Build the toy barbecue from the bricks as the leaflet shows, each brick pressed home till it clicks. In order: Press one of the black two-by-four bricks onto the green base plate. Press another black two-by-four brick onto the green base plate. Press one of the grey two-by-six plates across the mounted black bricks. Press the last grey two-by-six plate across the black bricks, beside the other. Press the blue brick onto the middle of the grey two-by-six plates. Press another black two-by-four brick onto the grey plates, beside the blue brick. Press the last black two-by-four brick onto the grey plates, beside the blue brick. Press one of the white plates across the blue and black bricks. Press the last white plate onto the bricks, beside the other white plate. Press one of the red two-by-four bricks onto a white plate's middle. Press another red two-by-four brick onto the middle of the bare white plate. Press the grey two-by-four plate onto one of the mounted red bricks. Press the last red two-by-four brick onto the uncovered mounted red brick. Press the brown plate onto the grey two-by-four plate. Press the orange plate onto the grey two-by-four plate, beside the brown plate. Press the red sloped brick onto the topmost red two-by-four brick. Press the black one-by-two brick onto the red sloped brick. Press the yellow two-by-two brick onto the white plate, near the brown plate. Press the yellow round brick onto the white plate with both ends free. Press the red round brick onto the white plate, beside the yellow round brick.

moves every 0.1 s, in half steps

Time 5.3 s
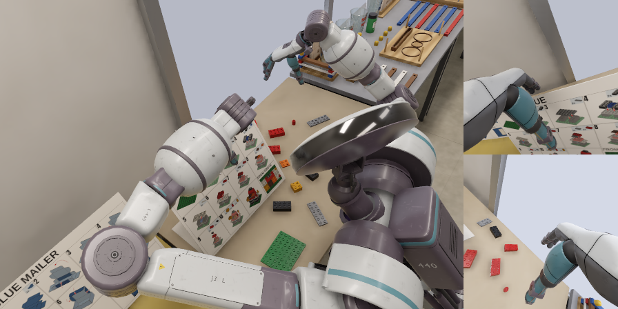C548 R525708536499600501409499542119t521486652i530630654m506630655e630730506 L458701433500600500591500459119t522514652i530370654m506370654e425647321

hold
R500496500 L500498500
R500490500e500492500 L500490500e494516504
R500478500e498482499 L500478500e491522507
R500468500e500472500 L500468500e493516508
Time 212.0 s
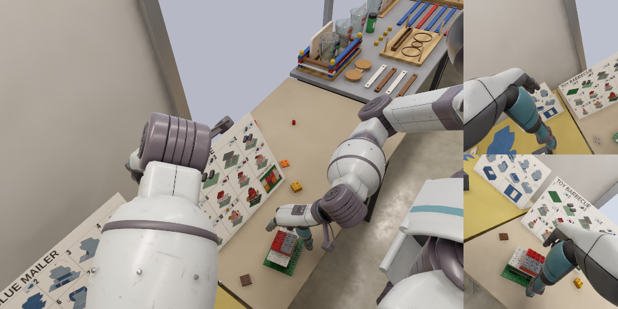C548 R512734376494600503412493548077t523493654i521626654m508554593e597702459 L449637352500600500577500436119t522514652i530370654m506370654e465618225

hold
Rt499498499
R502500504t500504501i500496501
R501500510t500508501i500493501
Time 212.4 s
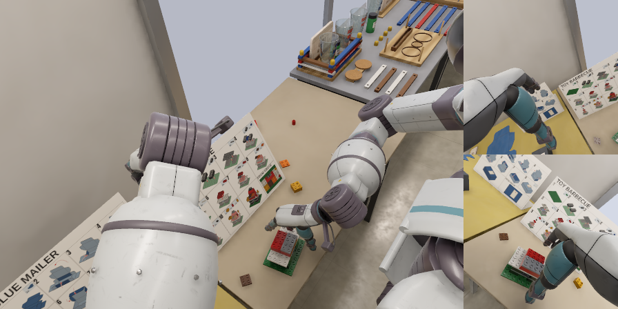C548 R512734376494600503412493548084t521487652i521628653m508554593e597702460 L449637352500600500577500436119t522514652i530370654m506370654e465618225

R506500528500504500500t500511501i500491501
R513500555500510500500t500511500i500493499e538482530
R521500585500514500500t500511500i500495498e563470546
R526500610498516500500t500511500i500497498e583460555
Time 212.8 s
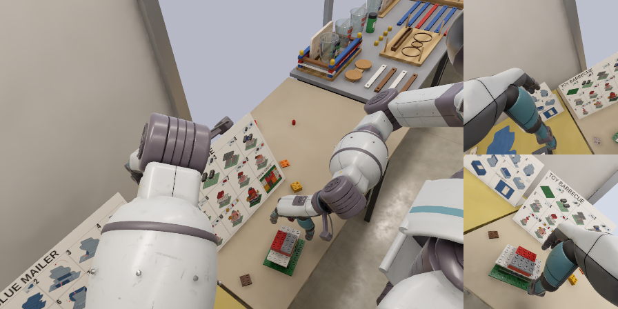C548 R514734386494600504415493553062t522501653i522612656m508554593e605699465 L449638352500600500577500436119t522514652i530370654m506370654e465618225

R531502624498520498500t500507500i500496499e597454558
R532502632498522498500t500505500i500496500e599450554
R532500632500520498500i500495500e599446548
R530502632500520498500t500503500e598444542
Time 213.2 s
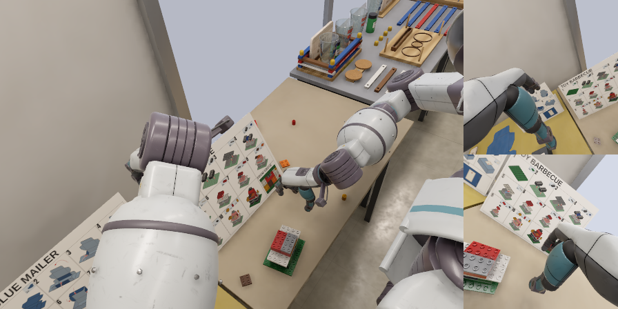C548 R520735412496600503423495564052t522509653i522608655m508554593e624689476 L449638352500600500577500436119t522514652i530370654m506370654e465618225

R528500632500520500500t500510500i500492500m501500497e592442536
R526500634500522500500t500502500i500499500m501500500e584442531
R526502634500522500500t500498500m500500501e579446525
R522498634500522500500e569446520
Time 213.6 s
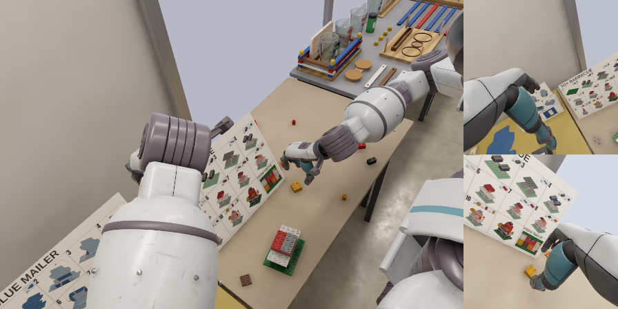C548 R526735439496600503433495574046t522513653i522605655m509554592e642677482 L449638352500600500577500436119t522514652i530370654m506370654e465618225

R520500633500520498500e561450516
R514500633500520498500e551454513
R508500635500520500500e540460508
R502500636500522500500e528466508
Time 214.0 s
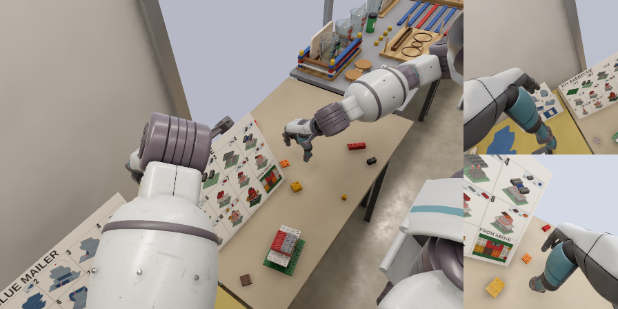C548 R529734466498600503444496583050t522510653i522606655m508554593e652668485 L449637352500600500577500436119t522514652i530370654m506370654e465618225

R494502636500522500500e512476507
R484500633500520500500e496486508
R470498630500520500500e477494509
R458500628500520500500e457502507
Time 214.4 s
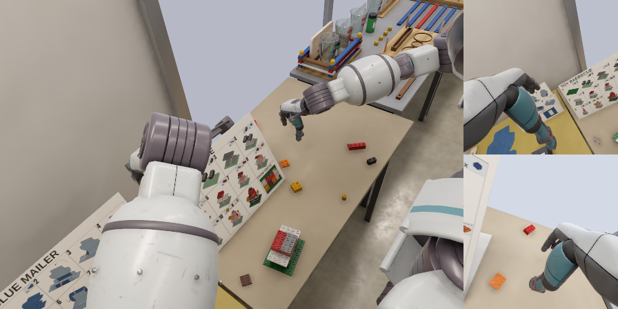C548 R526735493499600502457498590050t522510653i522606655m508554593e652664487 L449638352500600500577500436119t522514652i530370654m506370654e465618225

R439502619502520500500e434510506
R423512610502520500500e412520503
R404528592500520500500e388532497
R391542578500520500500e372538488
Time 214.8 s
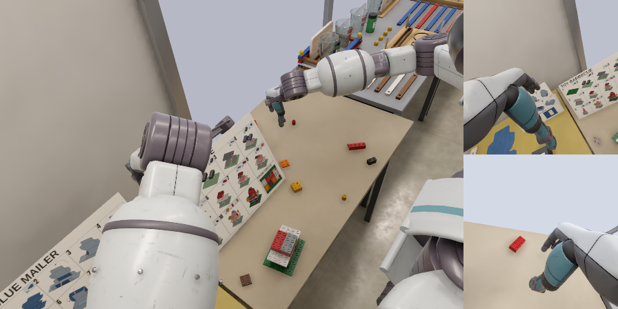C548 R512737516500600501470499595050t522510653i522606655m508554593e636667487 L450637352500600500577500436119t522514652i530370654m506370654e465618225

R390550558502520500500e369540480
R401552540504516500500e379534475
R426542524504512500500
R455524509
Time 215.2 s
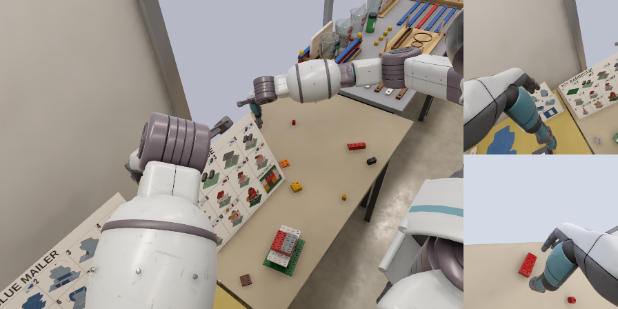C548 R493747525500600500481500598050t522510653i522606655m508554593e612674483 L449638352500600500577500436119t522514652i530370654m506370654e465618225

R480512501
hold
hold
hold
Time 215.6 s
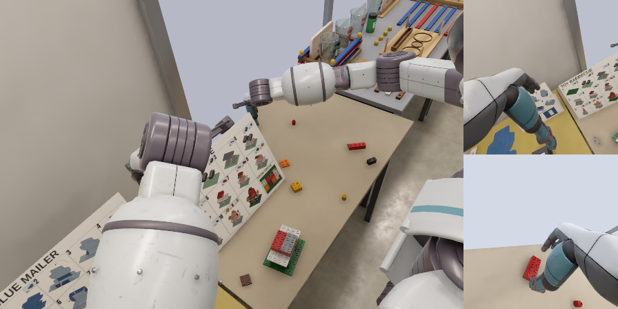C548 R491748526500600501482499598050t522510653i522606655m508554593e609675482 L450637352500600500577500436119t522514652i530370654m506370654e465618225

R498502500500502500500
hold
hold
R500508498
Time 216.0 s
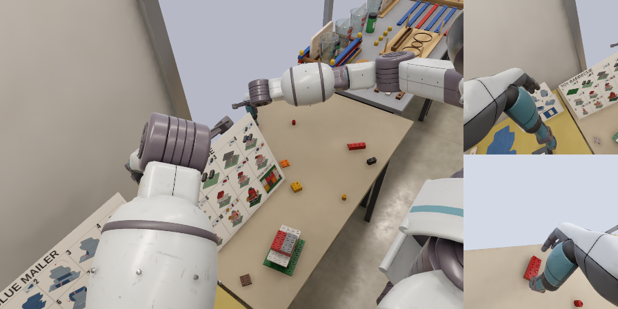C548 R490748526500600501483499599050t522510653i522606655m508554593e609675482 L449638352500600500577500436119t522514652i530370654m506370654e465618225

R500516498
R500522498
R500522500
R500522500
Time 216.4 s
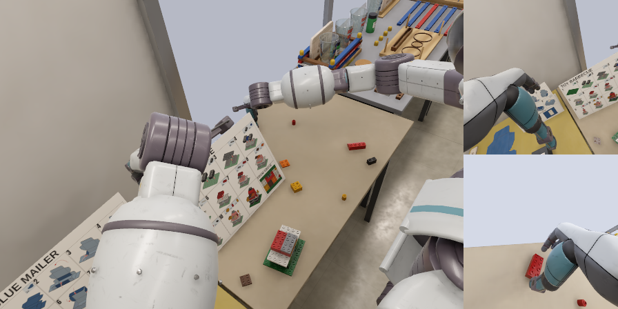C548 R490752525500600501483499599050t522510653i522606655m508554593e608677481 L449638352500600500577500436119t522514652i530370654m506370654e465618225

R502522500500502500500t500503500i500499500
R500516500t500506500i500495500
R500512500
Rt500505500i500495500
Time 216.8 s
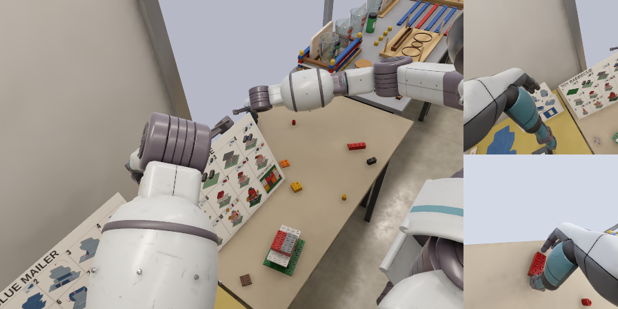C548 R490755525500600501484499599043t522514653i522602655m508554593e608678480 L449638352500600500577500436119t522514652i530370654m506370654e465618225

Rt500504500i500495500
Rt500504500i500495500
Rt500504500i500495500
Rt500503500i500497500
Rt500510499i501490499m500500497
Rt501517498i502483498m500499496
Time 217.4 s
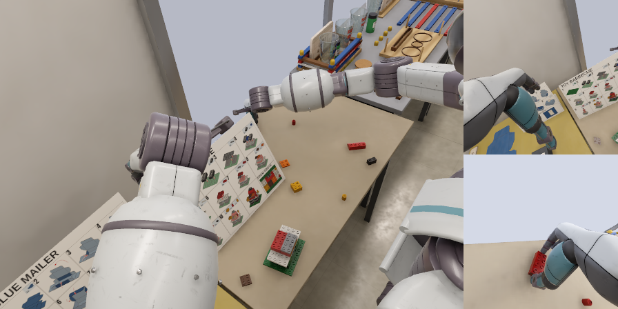C548 R490756525500600501484499599038t522518653i522598655m508554592e608678480 L449638352500600500577500436119t522514652i530370654m506370654e465618225

R502498500t501519497i502482497
R506494498500498500500t501520497i502480497m500500496
R518482493500492500500m500500496
R535462484500484500500m501500496e559476524
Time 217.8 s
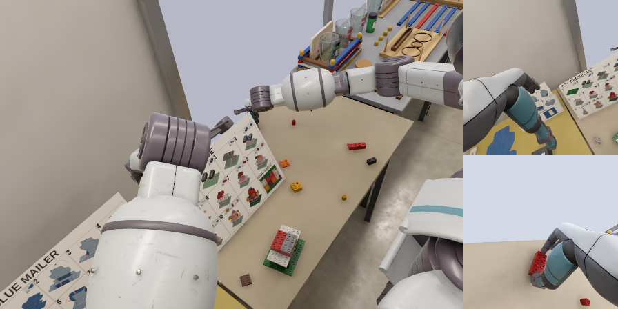C548 R492754525500600501482499598036t521519653i521596655m508554587e610678481 L449638352500600500577500436119t522514652i530370654m506370654e465618225

R556438475500474502500m501500496e590460533
R576414466500466500500e618446535
R593404453498458500500m500500496e636436530
R598402444498454500500e641430524
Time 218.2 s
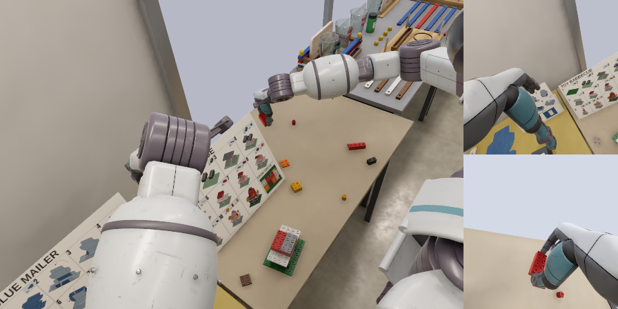C548 R505739518499600503461497592036t521519653i521596655m509554583e632668487 L449637352500600500577500436119t522514652i530370654m506370654e465618225

R596420436496452500500m500501497e637432514
R590440427496452498500e626436503
R583460421496452498500e613442495
R575480412496452500500m500501498e599450490
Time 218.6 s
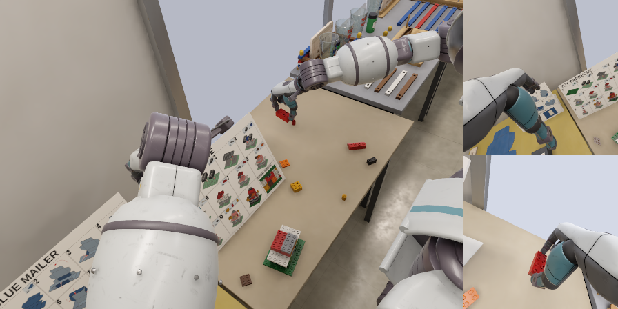C548 R524725504499600503433497574036t521519653i521596655m509555580e657655489 L449637352500600500577500436119t522514652i530370654m506370654e465618225

R564496404496452500500
R550498397496452500500
R534498392496452500500
R523502389498452498500
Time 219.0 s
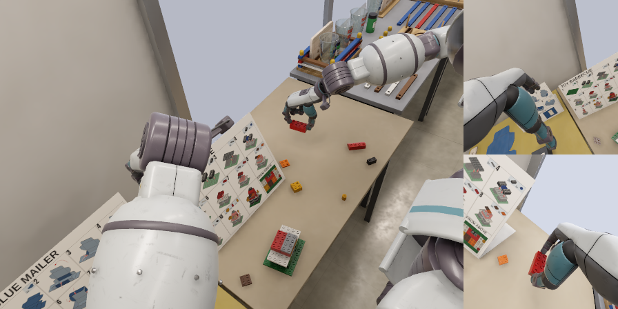C548 R534725484498600502413498549037t521519653i521596655m509556578e671649486 L450637352500600500577500436119t522514652i530370654m506370654e465618225

R509502386498452498500
R497500386498452500500
R487500385496452500500e478506507
R479500385496452500500e463512510
